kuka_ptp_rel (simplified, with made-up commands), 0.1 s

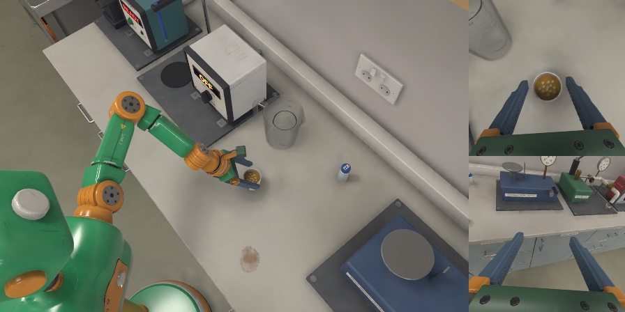R joints -18 54 75 142 -80 88 -3, 323 -261 306, 81 32 -50, 44 -89 13, 80. L joints 35 97 -69 117 -144 39 75, 360 401 64, 54 22 -81, 36 -93 -1, 65. Torso joints 795. Camera 443 -91 1107, -12 46 -88, 99 12 -7

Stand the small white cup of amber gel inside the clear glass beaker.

L: PTP_REL {A1 -0.06, A2 0.03, A3 -0.09, A4 -0.03, A5 -0.16, A6 -0.12, A7 0.14}
